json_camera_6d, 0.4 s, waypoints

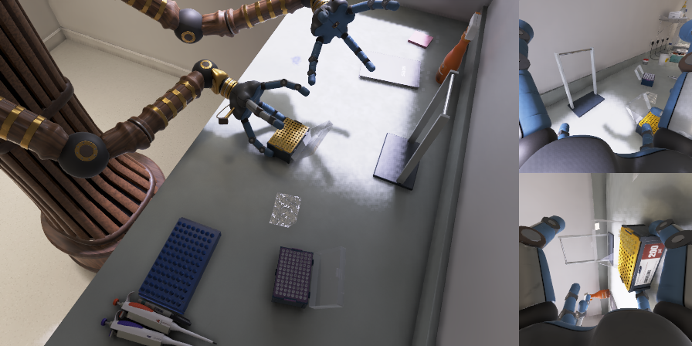R 75 -144 966, 83 54 -12, 26 -18 95, 181, tips 0 -100 179, 101 8 179, 8 100 179, -100 0 179. L 251 -334 903, 32 80 -51, -66 -20 -73, 195, tips 0 137 159, 137 0 162, 0 -137 162, -138 0 162. Camera 823, 1 -55 -84
{"right": {"position": [0.075, -0.144, 0.966], "rotation": [-0.487, 0.825, 0.288, 0.257, -0.180, 0.950], "gripper": 0.181, "thumb": [0.000, -0.100, 0.179], "index": [0.101, 0.008, 0.179], "middle": [0.008, 0.100, 0.179], "ring": [-0.100, 0.000, 0.179]}, "left": {"position": [0.251, -0.334, 0.903], "rotation": [0.685, -0.563, -0.463, -0.657, -0.201, -0.727], "gripper": 0.195, "thumb": [0.000, 0.137, 0.159], "index": [0.137, 0.000, 0.162], "middle": [0.000, -0.137, 0.162], "ring": [-0.138, 0.000, 0.162]}}

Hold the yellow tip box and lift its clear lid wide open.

{"right": {"position": [0.074, -0.146, 0.965], "rotation": [-0.494, 0.821, 0.286, 0.249, -0.182, 0.951], "gripper": 0.174, "thumb": [0.000, -0.105, 0.179], "index": [0.088, 0.029, 0.181], "middle": [0.030, 0.088, 0.181], "ring": [-0.106, 0.000, 0.179]}, "left": {"position": [0.238, -0.400, 0.906], "rotation": [0.685, -0.562, -0.464, -0.658, -0.204, -0.725], "gripper": 0.195, "thumb": [0.000, 0.137, 0.159], "index": [0.138, 0.000, 0.161], "middle": [0.000, -0.138, 0.161], "ring": [-0.138, 0.000, 0.162]}}
